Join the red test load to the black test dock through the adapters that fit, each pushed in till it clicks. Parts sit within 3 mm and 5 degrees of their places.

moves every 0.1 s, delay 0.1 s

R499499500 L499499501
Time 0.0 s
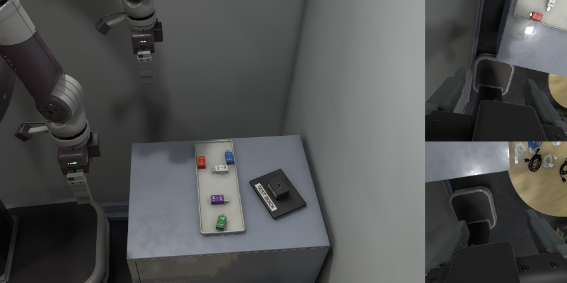C549 R434691391499600500513500401094e405571397 L460684472501600500512500401094e412578484

B503496499
R499499501 B509487496
B518476493
B526465490
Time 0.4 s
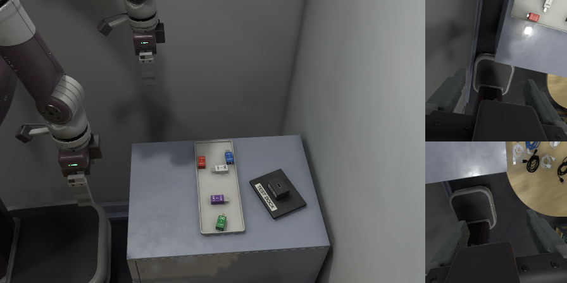C549 R437691386499600500512500401094e409571391 L464684468501600499511499401094e417578479

L503501495 B531457488
B533454487
B533456487
B529460489
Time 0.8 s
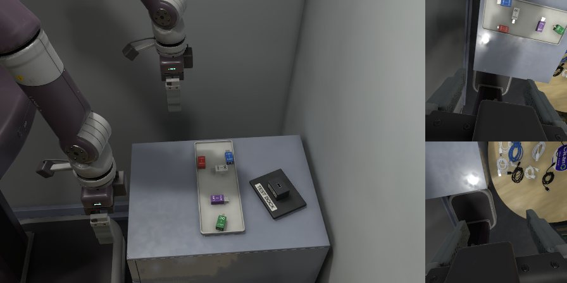C549 R452692364499600501508501400094e423571372 L482684444500600500508500400094e434578459

B523468491
B515479494
B507492497
hold
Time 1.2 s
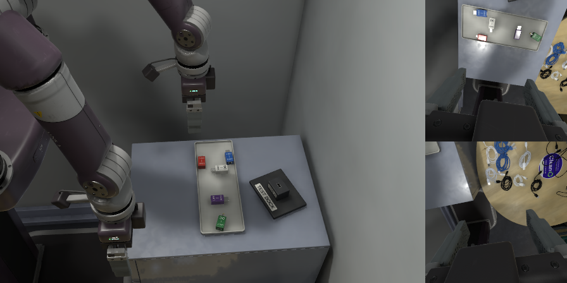C549 R459692353499600501506501400094e430570362 L490684432500600500506500400094e442578448

hold
hold
hold
hold
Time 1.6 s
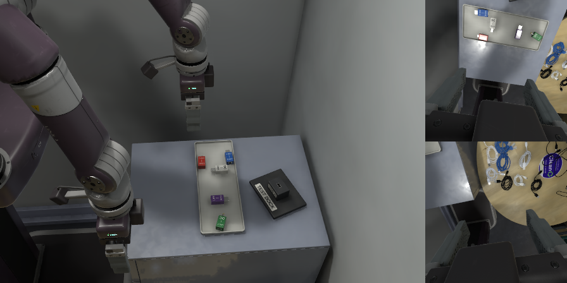C549 R458691354499600500506500400094e430571362 L489684434500600500506500400094e443578448

hold
hold
hold
R499501501 L499502501
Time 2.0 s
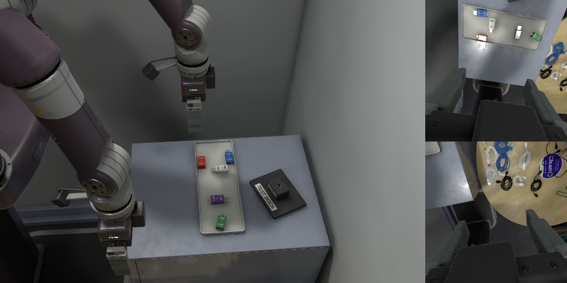C549 R458691354499600500506500400094e430570362 L490684433500600500506500400094e443578448

R500508500e501509500 L499508500e501510500
R500517500e500518500 L499516500e500518500
R499521500e500522500 L499521501e500522500
R499521501e501522500 L499522501e501522500
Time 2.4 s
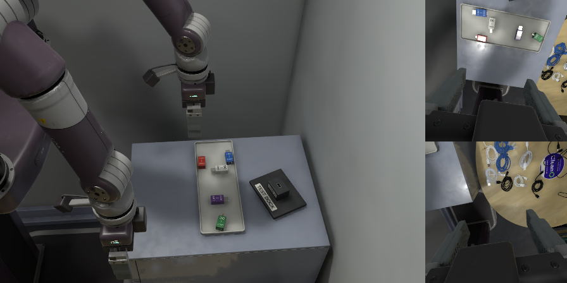C549 R459698354499600500507500400094e431577361 L490691433500600500506500400094e443585448

R499518501e499520500 L499519501e500520500
R499512501e497514501 L499511500e499514500
L499503500
hold
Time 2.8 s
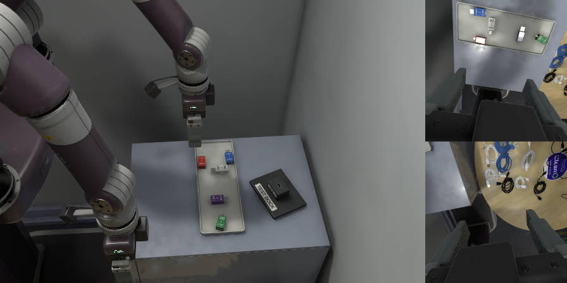C549 R459704354499600500506500400094e430583362 L490697433500600500506500400094e442591448

hold
hold
hold
R504502511501504502500 L496493509500500499500
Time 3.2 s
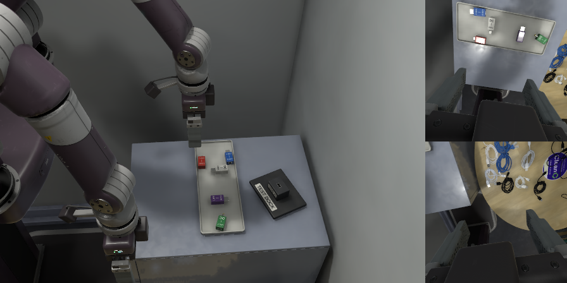C549 R459704354499600500506500400094e430583362 L490697433500600500506500400094e443591448

R511504524503509504500 L492485519500500498500
R516506535505513505500 L490480528500500496500
R519509542506515506500 L489476533501500494500
R521510544506516506500 L487474535501500494500
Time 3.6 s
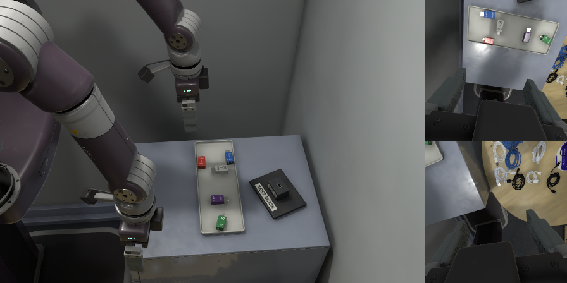C549 R466707367492599507488506401094e439587367 L486689444507600500506500400094e435583455

R522509544506517506500 L487473535501500494500
R521509544507517506500 L487473535501500493500
R522510544507517506460 L487474534501499493500
R522510544507517506460 L488476532501499494500
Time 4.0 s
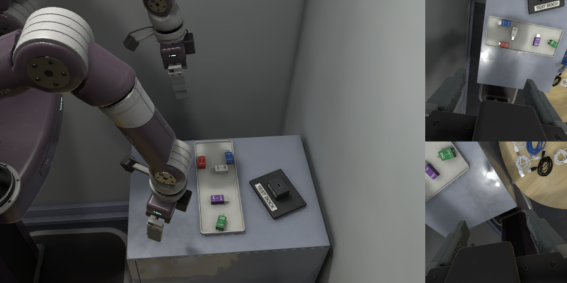C549 R476712386485597517462510408077e449595374 L481677459518598500506499400094e420574463

R522510544507517506460 L489478529501500494500
R522511543507517506476 L492482524501500495500
R522511543507517506500 L494486518502500496500
R522511543507517506500 L496492509
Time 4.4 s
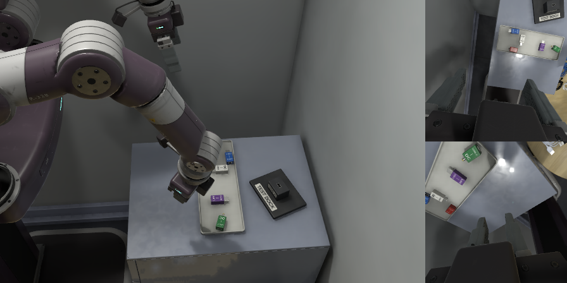C549 R486717405481594530439512422030e458606381 L478670470526597501506500400094e410570466

R522511543507517506500
R522511543507517506500 L499499500
R522512543507517506500
R522513542507517506500
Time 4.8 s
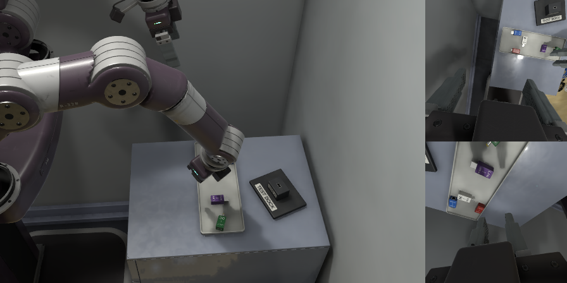C549 R496723424480588542420511440030e464618388 L477669471526597502506500400094e409570466

R522513542507518506500
R522514542507518506500
R521516541507517506500
R520517538506517506500
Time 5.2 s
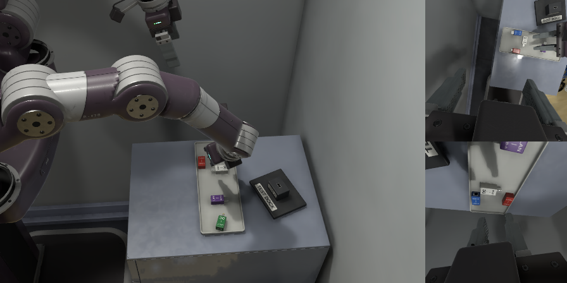C549 R506729442484582554407506463030e468633395 L477669471526597502506500400094e409570466

R518517533506517505500
R513517523506515504500
R508515514505512503500
R504509507503507502500
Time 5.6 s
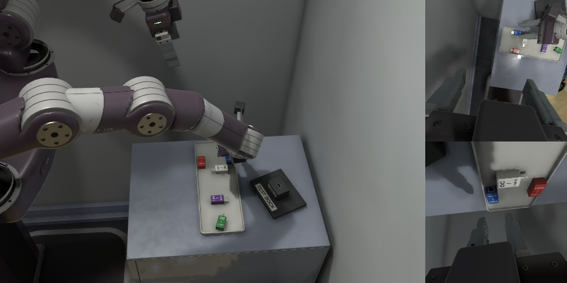C549 R512737453490577563401500484030e469646398 L477669471526597502506500400094e409570466

hold
hold
hold
hold
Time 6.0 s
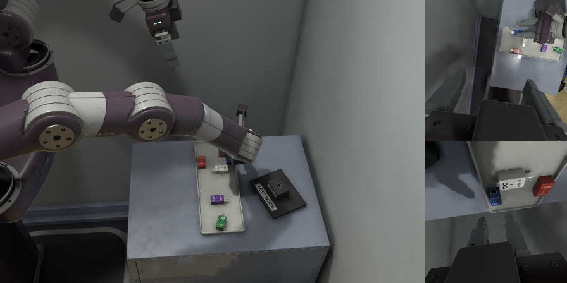C549 R512738453491577564401500486030e469648398 L477669471526597502506500400094e409570466

R499499499
hold
L498498499
hold
L499499499
hold
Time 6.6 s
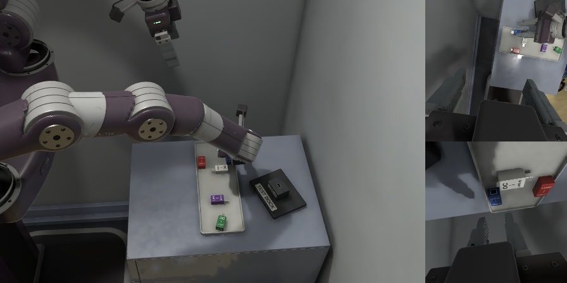C549 R512738453491577564401500486030e469648398 L477669471526597502506500400094e409570466

hold
R497503498
R495508496500499500500
R496513497
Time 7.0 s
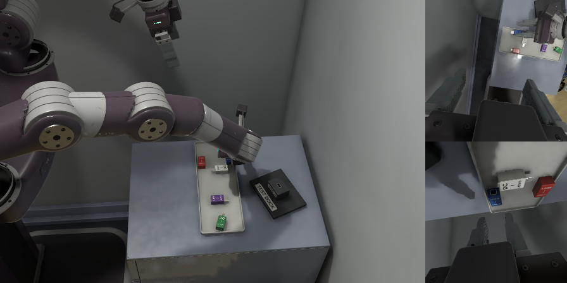C549 R511739453491577563401500486030e469649398 L477669471526597502506500400094e409570466

R498515499
R499514499
R500509499
R499505499
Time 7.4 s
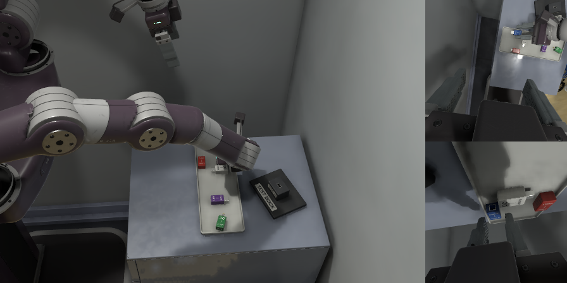C549 R511746452490577563401499485030e468655397 L477669471526597502506500400094e409570466

R499501500
hold
R499499500500500499470
hold
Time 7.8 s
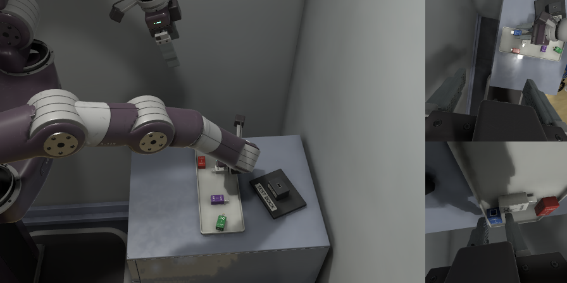C549 R511746452490577563401500485030e468655398 L477669471526597502506500400094e409570466

hold
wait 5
R499498499
hold
R499498499
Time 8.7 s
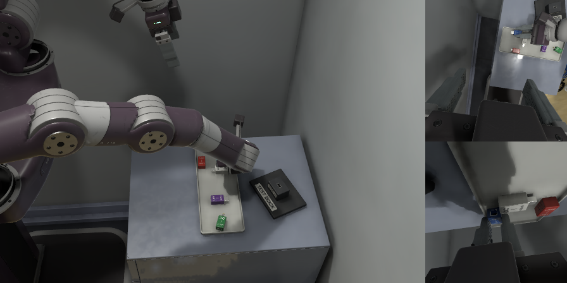C549 R511746452491577563401500485019e468655398 L477669471526597502506500400094e409570466

hold
hold
R499495499501499498500
R500492499502498495500
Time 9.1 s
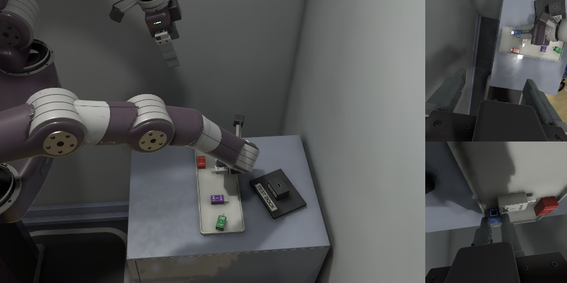C549 R511746452491576564401501485019e468654397 L477669471526597502506500400094e409570466

R501489498503495490500
R502487496504493486500
R503486495504492483500
R503488494503492483500
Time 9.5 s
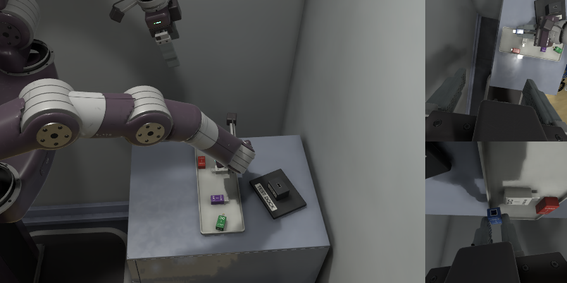C549 R512741451501574567405522476019e467647396 L477669471526597502506500400094e409570466

R504489493502493483500
R506489492502493482500
R506490492501493482500
R506491491500493482500
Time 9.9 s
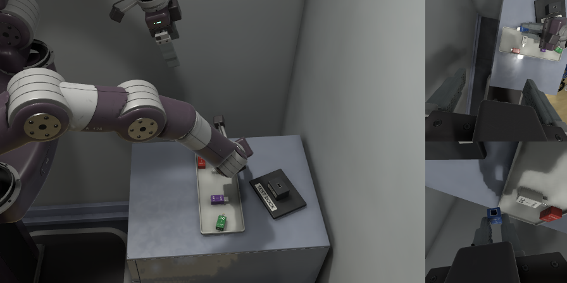C549 R515736448513571570418547468019e465642393 L477669471526597502506500400094e409570466

R507492491499493482500
R507493491498493482500
R507493490498494482500
R507493490497494482500
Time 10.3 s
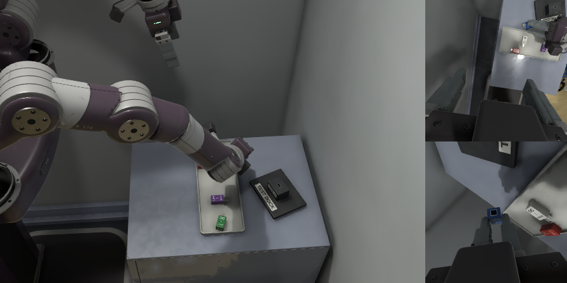C549 R518733444524567570437566458019e462641390 L477669471526597502506500400094e409570466

R507494490496494483500
R507495490495494483500
R508495490494495482500
R508494490494495482500
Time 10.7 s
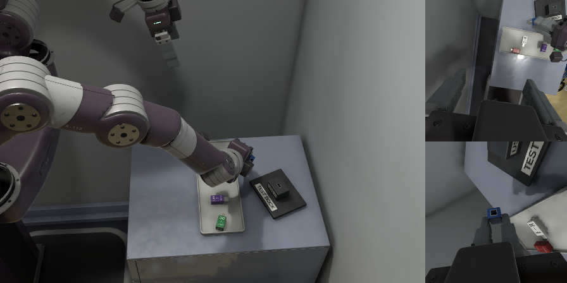C549 R522731439536565567461576448019e458641388 L477669470526597502506500400094e409570466

R508495490493495483500
R508496490492495484500
R508497489491495484500
R508496489490495484500
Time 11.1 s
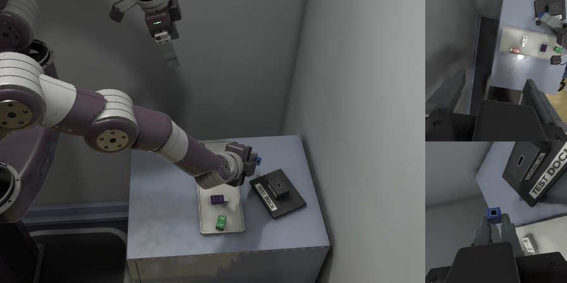C549 R525730435546562563485576436019e454642386 L477669470526597502506500400094e409570466

R508497489489495485500
R509497490489495485500
R509498490488495485500
R508499490488496486500
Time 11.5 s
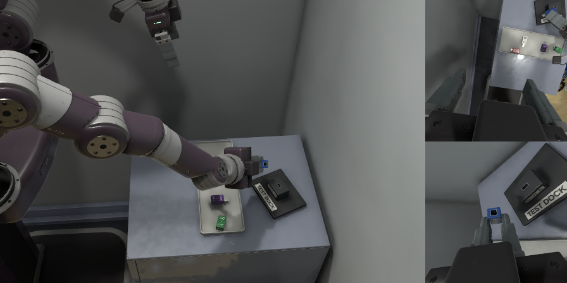C549 R530729430555561557507564424019e450645385 L477669470526597502506500400094e409570466

R508499490487496487500e495505500
R509499490486495488500e499502501
R509500490486495488500e501501501
R509501490485495489500e502502502
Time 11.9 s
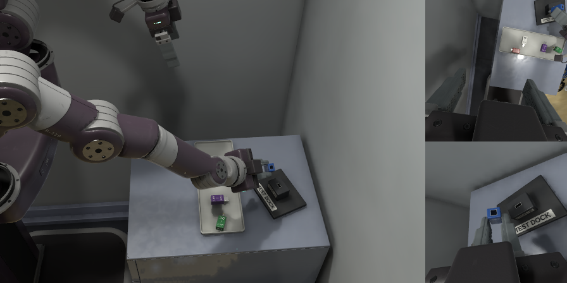C549 R534729426562561549524544414019e449646385 L477669470526597502506500400094e409570466

R509502491484495490500e503502502
R509503492484495490500e502505503
R508504494484494491500e501507503 Le501499500
R508505496484494493500e502507504
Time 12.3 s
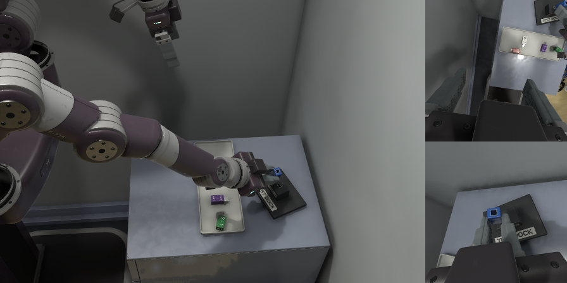C549 R538731422567563540537518409019e449648386 L477669470526597502506500400094e408570466

R506504498486495494500e501508504 Le501500500
R502504499489496496500e498508503 Le501500500
R501500500494498497500e500503502
hold
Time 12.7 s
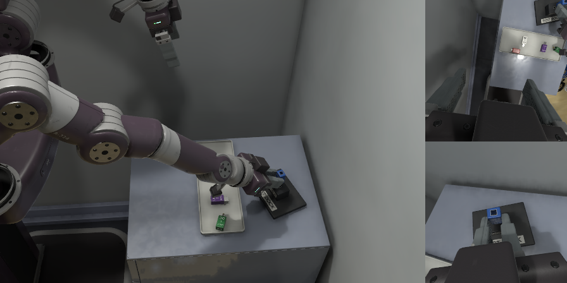C549 R540733422569565533543501410019e450650387 L477669470526597502506500400094e409570466

hold
hold
R500501500
R500503501500499501500
hold
